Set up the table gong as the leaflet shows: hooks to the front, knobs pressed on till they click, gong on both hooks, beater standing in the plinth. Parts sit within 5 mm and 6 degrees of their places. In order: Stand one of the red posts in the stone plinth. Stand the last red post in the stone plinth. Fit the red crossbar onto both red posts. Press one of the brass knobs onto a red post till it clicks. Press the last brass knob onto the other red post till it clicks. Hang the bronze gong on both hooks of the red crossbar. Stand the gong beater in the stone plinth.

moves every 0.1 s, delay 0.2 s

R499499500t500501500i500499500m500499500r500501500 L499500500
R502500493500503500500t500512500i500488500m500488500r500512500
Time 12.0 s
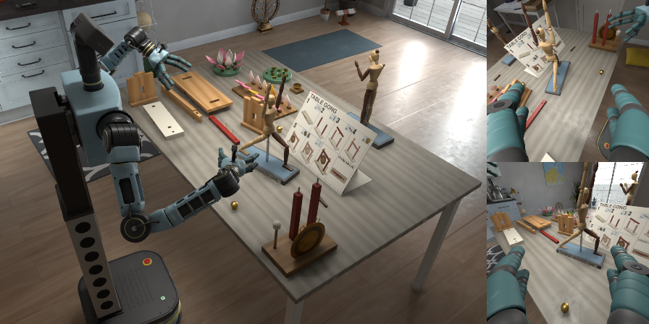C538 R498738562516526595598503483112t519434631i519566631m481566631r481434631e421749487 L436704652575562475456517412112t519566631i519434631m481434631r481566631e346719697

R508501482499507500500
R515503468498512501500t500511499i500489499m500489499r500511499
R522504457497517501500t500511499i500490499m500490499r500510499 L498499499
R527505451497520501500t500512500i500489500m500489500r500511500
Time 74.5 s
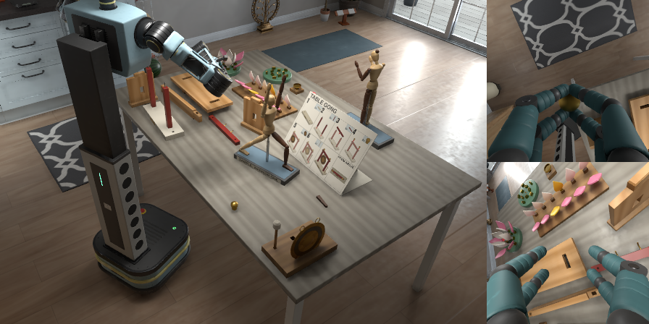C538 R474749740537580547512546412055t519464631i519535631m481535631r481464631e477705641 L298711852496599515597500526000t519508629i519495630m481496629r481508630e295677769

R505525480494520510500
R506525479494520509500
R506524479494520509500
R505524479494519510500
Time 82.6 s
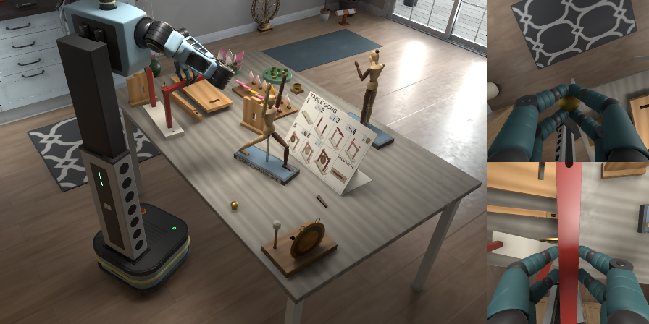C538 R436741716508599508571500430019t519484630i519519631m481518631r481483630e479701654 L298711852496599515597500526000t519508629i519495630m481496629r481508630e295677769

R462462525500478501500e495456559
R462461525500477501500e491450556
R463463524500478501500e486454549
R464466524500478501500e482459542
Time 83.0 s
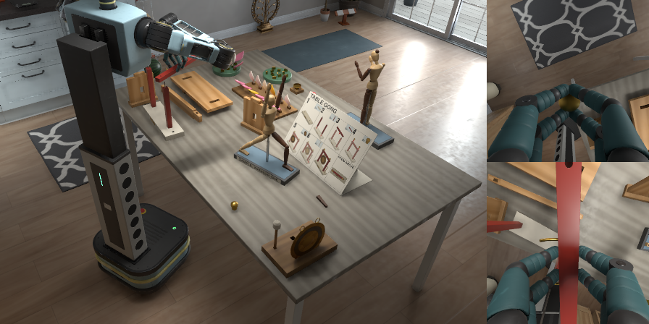C538 R422728726506599509588500452019t519483630i519519631m481518631r481483630e479689676 L298711852496599515597500526000t519508629i519495630m481496629r481508630e295677769

R467473523500478501500e481465534
R471479522500478501500
R475487521501478501500
R479494520501477501500
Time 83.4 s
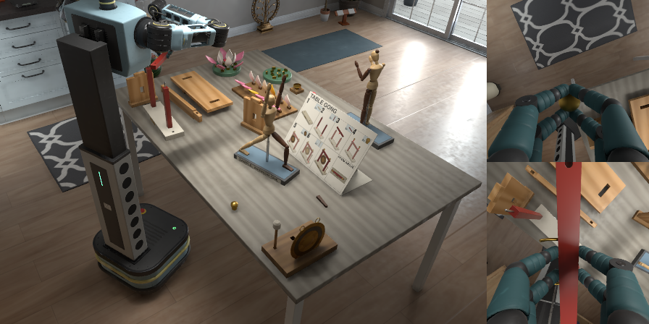C538 R409716735503599510598499479019t519483630i519519631m481518631r481483630e473674692 L298711852496599515597500526000t519508629i519495630m481496629r481508630e295677769

R484503518501477501500
R488510516501477501500
R492518515501478501500
R496524513501478501500
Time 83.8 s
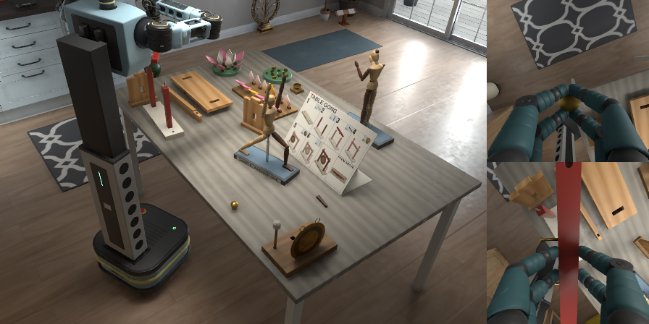C538 R401713743500600510600500507019t519483630i519519631m481518631r481483630e466670699 L298711852496599515597500526000t519508629i519495630m481496629r481508630e295677769

R499530511500479500500
R503534509500481500500
R504531506501484500500
R504525504501488501500
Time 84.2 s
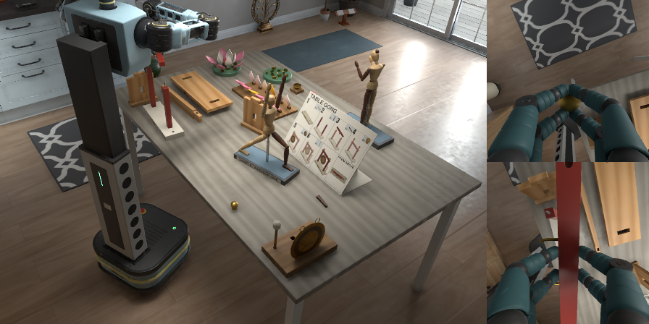C538 R398721748497599509594500534019t519483630i519519631m481518631r481483630e464673700 L298711852496599515597500526000t519508629i519495630m481496629r481508630e295677769

R503514501
hold
hold
hold
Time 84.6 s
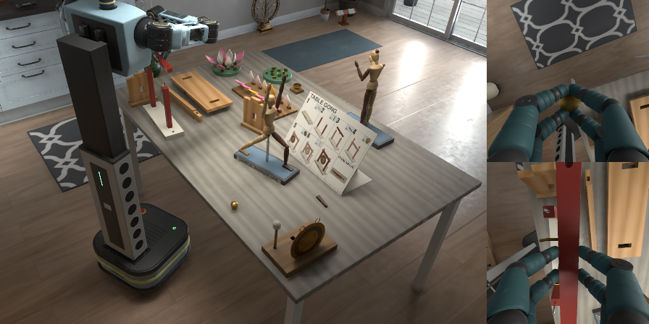C538 R399731751495599509587500549019t519483630i519519631m481518631r481483630e464676699 L298711852496599515597500526000t519508629i519495630m481496629r481508630e295677769

R498502490
R495506481501499500500
R493509473i500462476m500463477
R493510471
